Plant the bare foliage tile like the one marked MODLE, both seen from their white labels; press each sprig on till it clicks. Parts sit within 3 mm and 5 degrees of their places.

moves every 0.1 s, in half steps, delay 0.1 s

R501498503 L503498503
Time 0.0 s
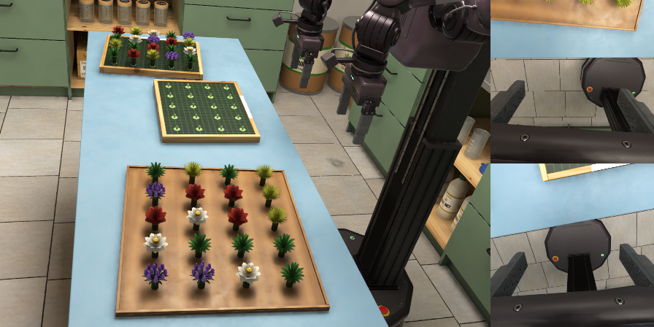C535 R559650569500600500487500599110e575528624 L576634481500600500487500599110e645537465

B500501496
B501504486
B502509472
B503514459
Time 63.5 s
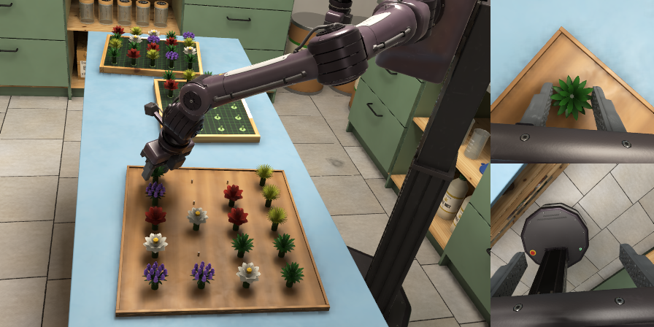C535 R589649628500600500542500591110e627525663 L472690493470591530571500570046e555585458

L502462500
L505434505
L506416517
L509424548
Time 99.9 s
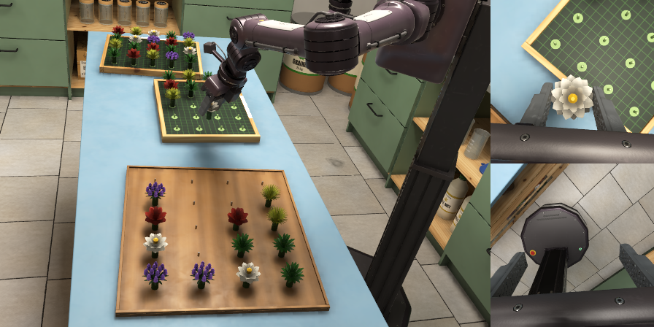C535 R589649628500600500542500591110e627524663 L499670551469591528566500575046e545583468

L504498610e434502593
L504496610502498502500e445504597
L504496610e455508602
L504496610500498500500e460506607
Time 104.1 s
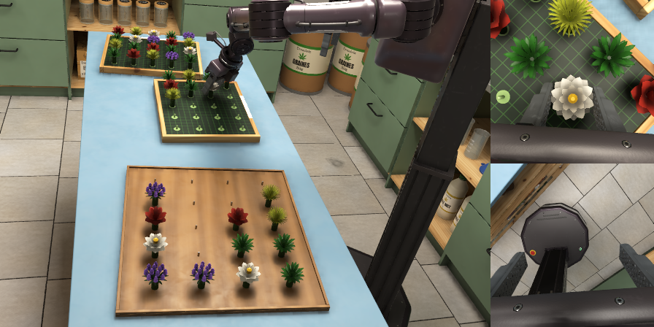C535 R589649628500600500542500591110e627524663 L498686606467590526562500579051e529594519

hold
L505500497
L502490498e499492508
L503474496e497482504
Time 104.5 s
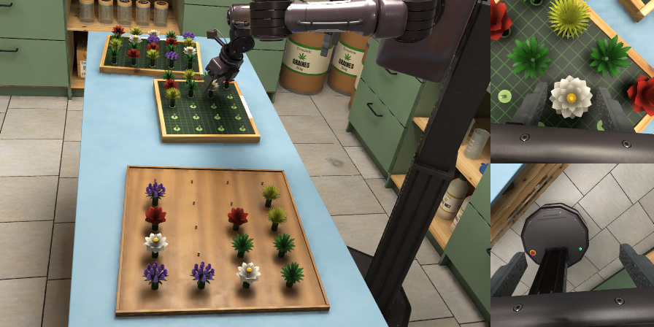C535 R589649628500600500542500591110e627524663 L499684606467591526562500579059e529592519

L504452484
L507440469
L513456439
L517480410500502500504
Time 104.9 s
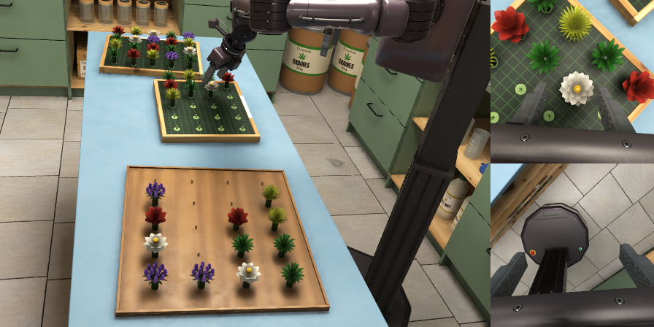C535 R589650628500600500542500591110e627524663 L500674599467591526562500579059e528587510

L519496396e516488405
L520500394500502500500e524490403
L521498396e533490402
L521500398498502498500
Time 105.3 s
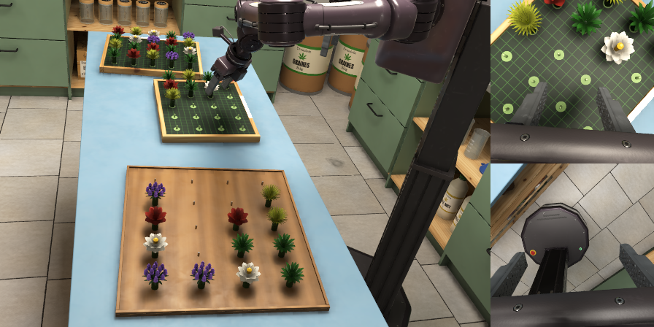C535 R589649628500600500542500591110e627524663 L504673575467590527563500578063e534584487

L521500400498504500500
L521500398
L521500396500502500500
L521500398
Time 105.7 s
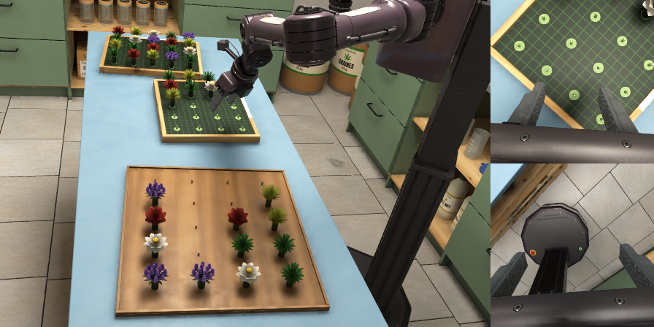C535 R589649628500600500542500591110e627524663 L508673552467591527565500576063e548584465

L521500398500502500500
L521500398
L523498400500502500500
L523498400500502500500
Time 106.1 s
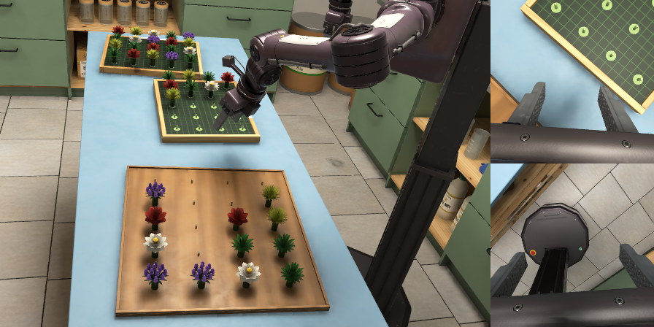C535 R589649627500600500542500591110e627524663 L513674529468591528566500575063e569582449

L521498400500502500500e599494462
L521500398500502500500e595496472
L521500400500502500500e586492478
L521500398498502498500e579492487
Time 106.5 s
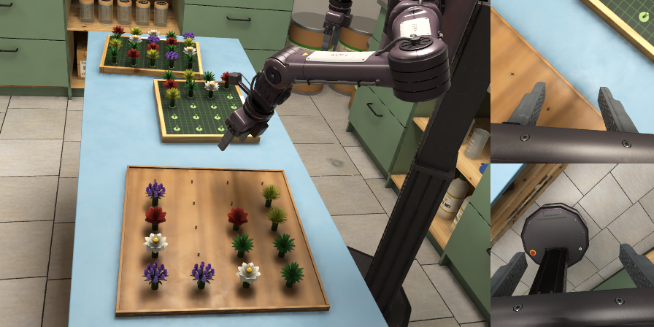C535 R589649627500600500542500591110e627525663 L517674506468590529567500574063e591580442

L519498400500502500500
L521498400500502500500
L521498398
L521502398500502500500e542488502
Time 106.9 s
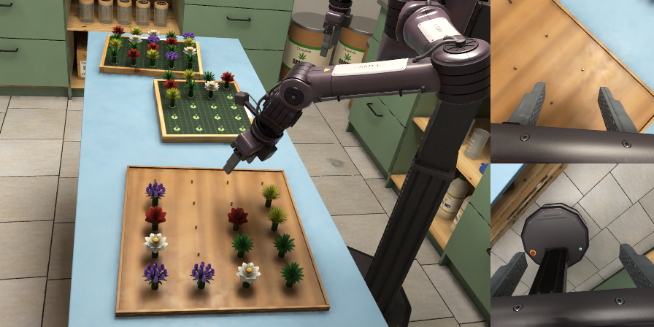C535 R589649627500600500542500591110e627525663 L521674483469591529568500573063e606577441

L521506400e534496503
L520512404500502500500
L518516416498502500500
L516514430498502500500
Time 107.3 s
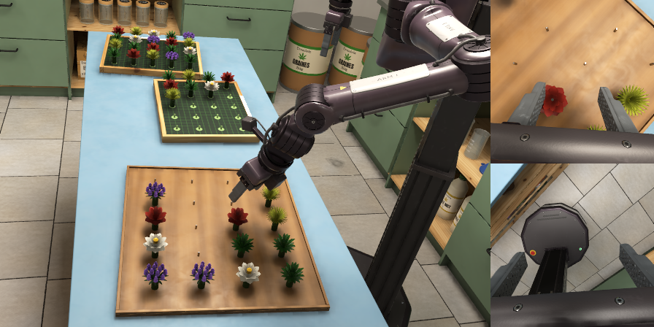C535 R589649627500600500542500591110e627525663 L525676462470591530570500572063e612575442

L512510449500502500500
L509508469500502500500
L506504487
L505498497
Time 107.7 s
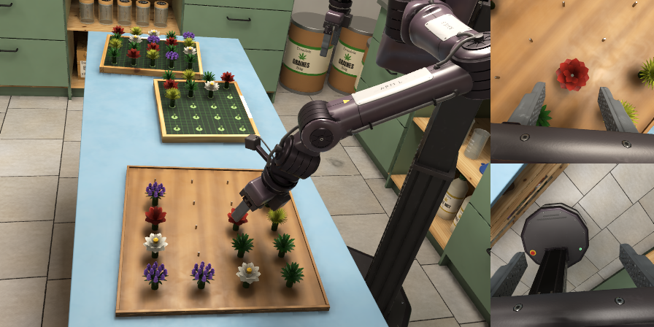C535 R589649627500600500542500591110e627525663 L527678454470591530571500570063e611575442

hold
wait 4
L502498502
hold
hold
